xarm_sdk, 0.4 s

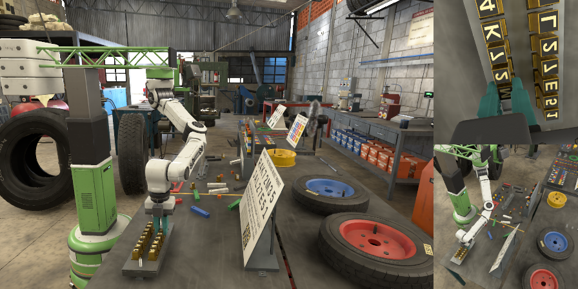R 470 -586 63, 0 0 -100, -100 -1 0, 17. Base. Camera 703 -1382 588, -5 97 -25, 100 5 1
arm.set_servo_cartesian([470.2, -585.9, 63.2, 179.9, 0.0, -89.5])
arm.set_gripper_position(157)
base.move(0.0, 0.0, 0.0)

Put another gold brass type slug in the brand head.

arm.set_servo_cartesian([470.7, -585.1, 61.9, 180.0, 0.0, -89.5])
arm.set_gripper_position(293)
base.move(0.0, 0.1, 0.0)
